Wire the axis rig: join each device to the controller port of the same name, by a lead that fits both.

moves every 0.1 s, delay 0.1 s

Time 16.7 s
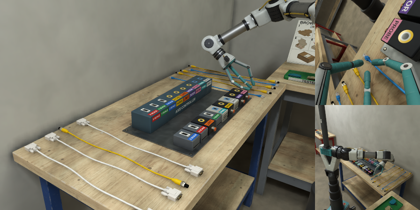C524 R618617577566562457448579534022t500483699i515508700m485508700e649529605

R519497487504500505500
R524497483505500507500
R525500482504500506500
R524505484503500505500
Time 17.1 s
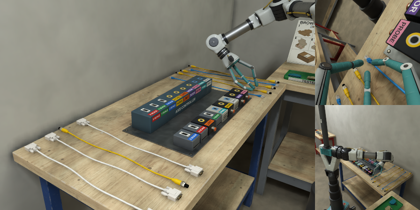C524 R622617574563566459445575536022t500483699i515508700m485508700e656528607

R519509487
R513511490
R508511494
R505510498e503506500
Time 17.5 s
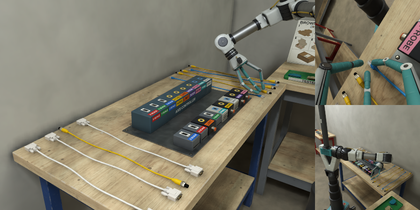C524 R628620570560569461442572538022t500483699i515508700m485508700e663528608

R504506501e503506500
R504503503
R503501501
R501501499500500499500
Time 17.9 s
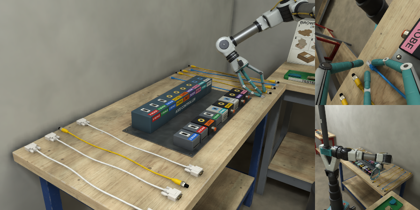C524 R629623570560569460442572538022t500483699i515508700m485508700e664530608

R499503498498500497500
R498506498497500494500
R498507499496500493500
R499507499496500494500
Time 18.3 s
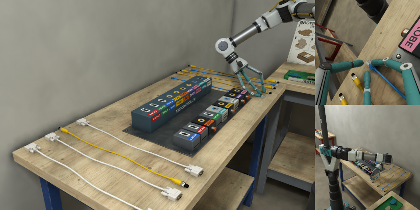C524 R629624570562567459444574537022t500483699i515508700m485508700e662530608

R499504499497500496500
R501502499i500502500m501502500
hold
Ri501504501m501504501
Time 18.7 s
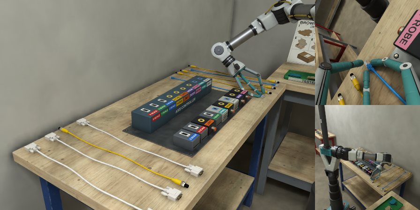C524 R629625570566562457448579534020t500483699i514506699m484506699e657532607

Rm501505501
Ri501505501
Ri487495499m513495498
Ri485495499m516495498
Ri489497499m511497499
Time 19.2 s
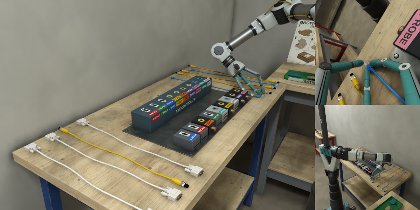C524 R629625570566562457448579534014t500483699i511504699m489504699e657532607

Ri490501499m512500498
Ri490502498
hold
Ri490502498m511500497
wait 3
R501494498501500501500
R502487498501500502500
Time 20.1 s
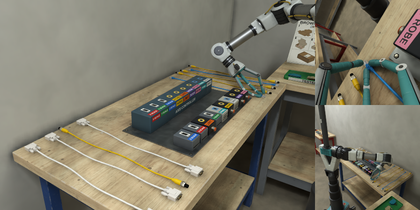C524 R629625570566562457448579534013t500483699i511503701m489503701e657532607

R502478498502500503500
R502471498503500504500
R502471498503500504500
R502474498
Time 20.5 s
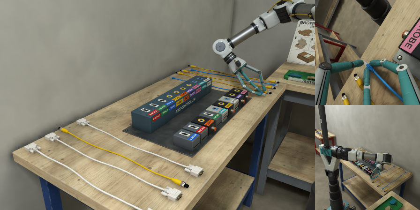C524 R629620570564564458446577535014t500483699i511506702m490504701e661530607

R502482499501500502500
hold
hold
hold
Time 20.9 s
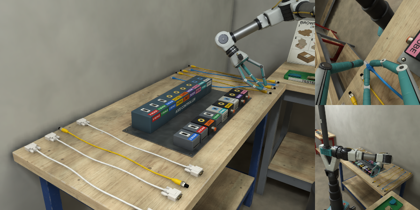C524 R629614570562567459444574536014t500483699i511506702m490504701e666529608

hold
R499495498502502502500
R497489498504506505500
R493480498507511510500
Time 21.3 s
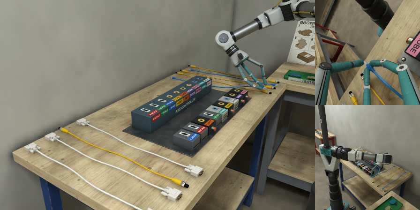C524 R629614570561568459444574537014t500483699i511506702m490504701e666529608

R490472499511516513500
R488466498514520516500
R487463497516522516500
R485462496517522516500
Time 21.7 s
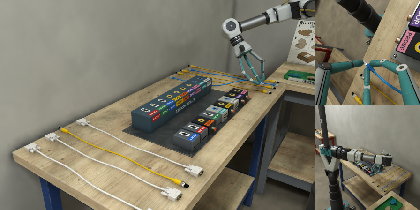C524 R624606570544580459442560555014t500483699i511506702m490504701e677527609

R485462496518522515500
R483462495519523514500
R482464494520523513500
R477470494521523512500
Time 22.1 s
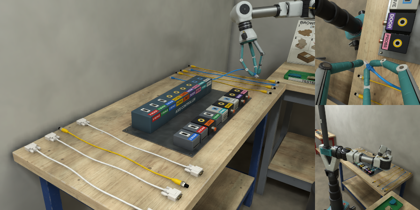C524 R618596570521593468450538578014t500483699i511506702m490504701e689527608

R470477493522523511500
R462486493523523509500
R455493493523523508500
R450499493524523506500
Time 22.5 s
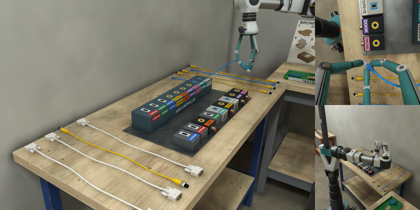C524 R607590569505599489469512594014t500483699i511506702m490504701e688526608

R447501493524523505500
R445502493525523503500e420475493
R444503493525523502500e413473486
R443503494525523501500e411473479
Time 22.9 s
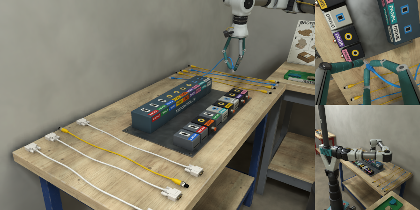C524 R590591569501599514493486599014t500483699i511506702m490504701e667521608

R443504495525523499500e408479470
R443504495525523498500e407485461
R443505495524523496500e409488453
R443506495524522494500e410487442
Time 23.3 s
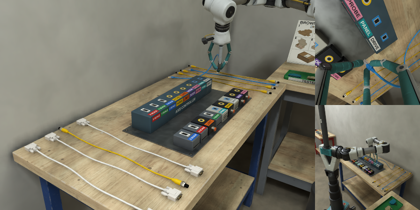C524 R575592570508593535513464592014t500483699i511506702m490504701e637513600

R442506496523522493500e415485433
R445508497521520493500e422492429
R449510498518517494500e435503433
R461515499513511496500
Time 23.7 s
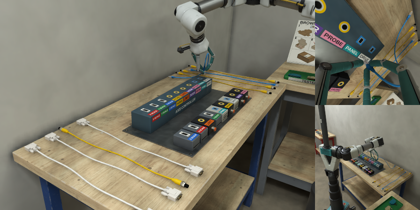C524 R556594570528579554531439573014t500483699i511506702m490504701e609508580

R474518500508506498500
R486517500
R495512500
R499507499500500501500
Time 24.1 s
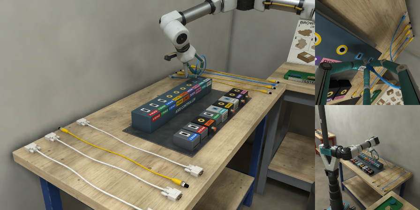C524 R548599571535573559534432564014t500483699i511506702m490504701e597512567

hold
hold
hold
hold
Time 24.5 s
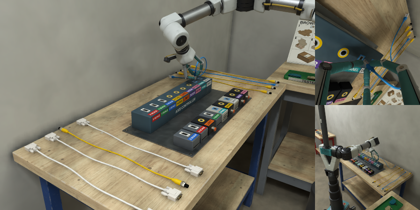C524 R547600571535573558535432565014t500483699i511506702m490504701e596513566

hold
hold
hold
hold
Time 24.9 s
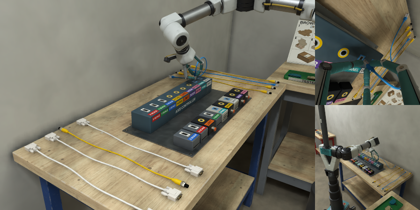C524 R547600571535574558535432565014t500483699i511506702m490504701e597513566

R500500498502500499500
R500501497503499498500
R499502495505499496500
R499503495506498496500
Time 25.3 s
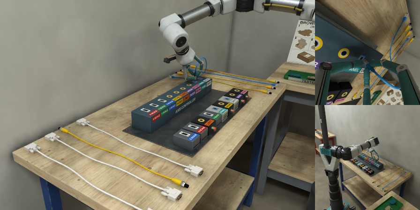C524 R547601570535572560534431564014t500483699i511506702m490504701e596514565

R499504495506498496500
R500504496505498496500
R501503497
R501503497
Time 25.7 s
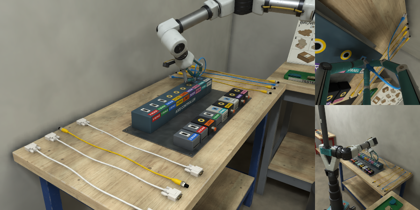C524 R547602570537567564529426560014t500483699i511506702m490504701e593516561

R501502498501500500500
hold
hold
hold
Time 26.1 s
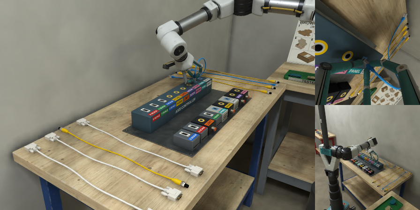C524 R547603569538566565529425559014t500483699i511506702m490504701e592517559

R501500499
R501501499499499500500
R501502499
R501502499
R502502499
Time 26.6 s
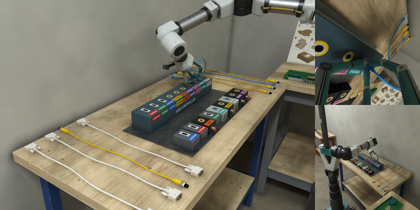C524 R547603569537566565528425560014t500483699i511506702m490504701e592517560

hold
R501500499
hold
hold
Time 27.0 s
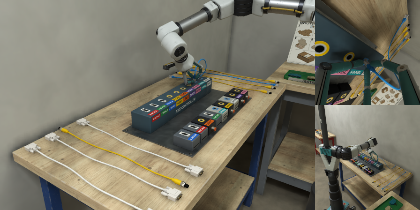C524 R547604569537566565528425560015t500483699i511508702m490505701e592517560

hold
hold
R502498500501501500500
R502497500501502499500
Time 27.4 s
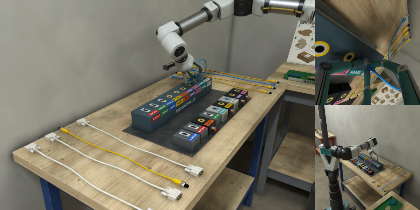C524 R547604569537566565528425560015t500483699i511508702m490505701e592517560

R503496501
hold
R502495500
R502496499
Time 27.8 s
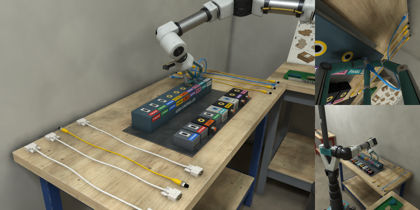C524 R547603570539566565529425559015t500483699i511507702m490504701e592517560

hold
hold
hold
hold
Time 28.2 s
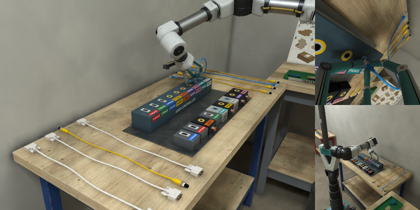C524 R547603570539566565529425559015t500483699i511507702m490504701e592517560

R500499498
hold
R499500497
R500501497
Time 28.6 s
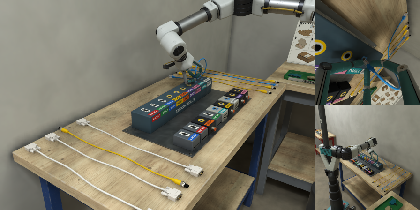C524 R547603570539566565529425559015t500483699i511507702m490504701e592517560

R500503497
R500503498
hold
hold
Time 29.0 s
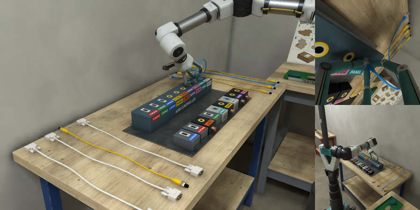C524 R547604569539566565529425559015t500483699i511508702m490505701e592518559

R501500499
hold
hold
R501501499
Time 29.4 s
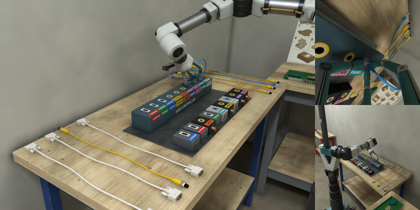C524 R547604569539566565529425559015t500483699i511508702m490505701e591518559

R500502499
R500503499498501501500
R500503500495501502500
R501501502490501505500
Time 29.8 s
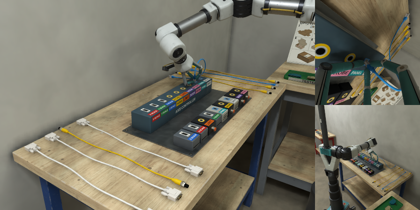C524 R547605569539566564529425560014t500485699i511508702m490505701e591518559

R502499503485501509500t500497501
R504497504481501511500
R504496505478501512500m510496497
R504496505477501512500
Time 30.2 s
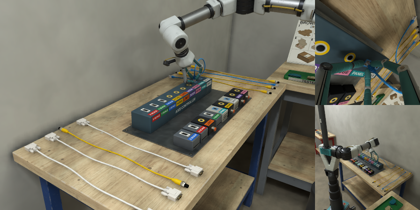C524 R547605569533578553535438570015t500484699i511509702m490507701e596516566

R504496505477501513500
R504496505477502513500
R505496505477502513500
R505496506477502512500
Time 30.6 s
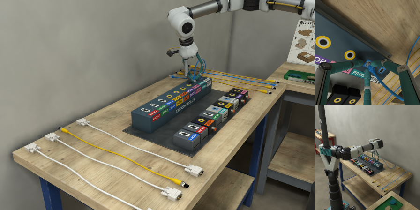C524 R547605570522592532543461582016t500482700i511509702m490506701e608515580

R504496506477501512500
R504497505478501512500
R504498505480501511500
R504500503485501508500
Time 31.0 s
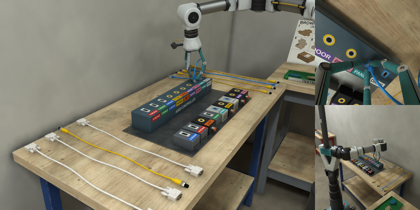C524 R547604570510599509547487587016t500482700i511508702m490505701e621517591

R502502502490501505500
hold
R501502499
hold
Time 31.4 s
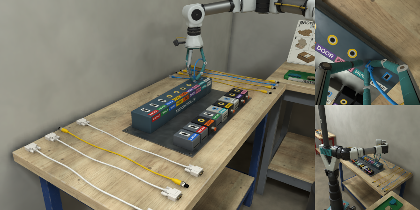C524 R547604570505600498548499588015t500482700i511508702m490504701e628519596

hold
hold
Ri495499499m505499499
Ri499500500m500500501
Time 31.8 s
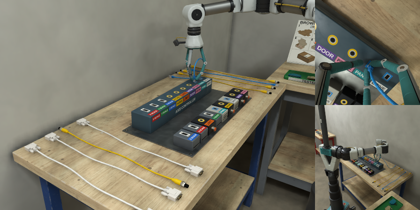C524 R547604570504600498549500587015t500482700i511508702m490504701e629520596

Rt500499500i501501500m499501500
Rt500498500i501501500m499501500
Rt500497500i502501500m499502499
Rt500497500i502501500m498502500
